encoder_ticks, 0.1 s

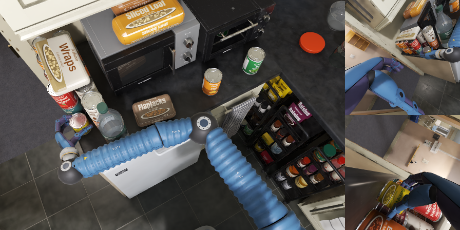R joints 101 0 -92 84 19 -93 16, 855 186 962, 61 -70 -36, 75 66 -1, 70, tips 15 -2 144, 23 84 142, 6 84 142, -11 84 138. L joints 122 64 -71 87 101 -92 -1, 700 498 1266, 0 -1 -100, -87 50 0, 116, tips 15 27 139, 23 -111 142, 6 -111 142, -10 -112 137. Torso joints 229. Camera 304 64 1977, 36 -20 -91, -48 -88 0
3195,2050,997,3007,2262,989,2232,70,15,-2,144,23,84,142,6,84,142,-11,84,138,3437,2774,1238,3040,3199,996,2039,116,15,27,139,23,-111,142,6,-111,142,-10,-112,137,229

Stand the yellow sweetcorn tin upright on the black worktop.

3199,2048,1003,3008,2265,985,2228,54,16,37,146,21,59,137,6,71,139,-11,76,136,3437,2774,1238,3040,3199,996,2039,116,15,27,139,23,-111,142,6,-111,142,-10,-112,137,229
